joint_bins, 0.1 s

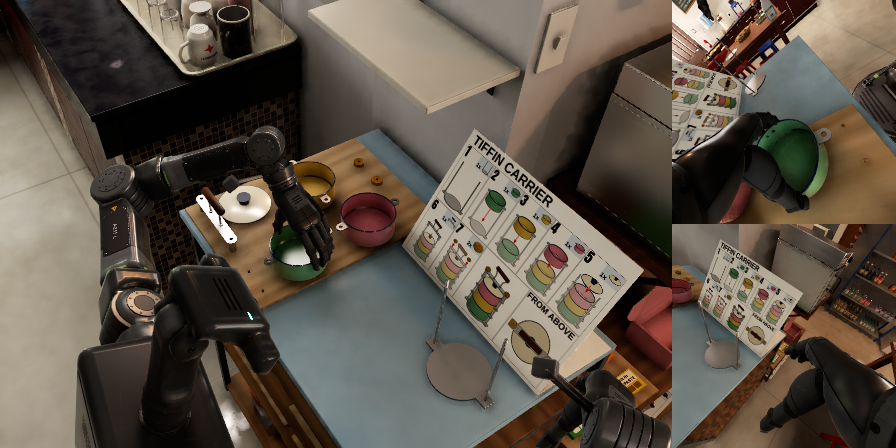R joints 118 46 -57 79 -84 92 -160, 586 -227 255, -11 27 -96, 92 39 0, 96, tips 15 -12 123, 21 106 124, 4 106 125, -13 107 122, -28 104 102. L joints 79 84 -46 104 121 -84 -51, 435 367 58, -1 0 -100, -29 96 0, 96, tips 17 14 121, 21 -115 119, 3 -113 122, -13 -108 120, -28 -104 102. Torso joints 116. Base. Camera 111 -484 1088, 30 62 -73, 90 -43 1

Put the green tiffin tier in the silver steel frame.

128 128 128 128 128 128 128 255 128 128 128 128 128 128 128 128 128 128 128 128 128 128 128 137 122 133 129 123 123 148 255 128 128 128 128 128 128 128 128 128 128 128 128 128 128 128 128 128 128 128
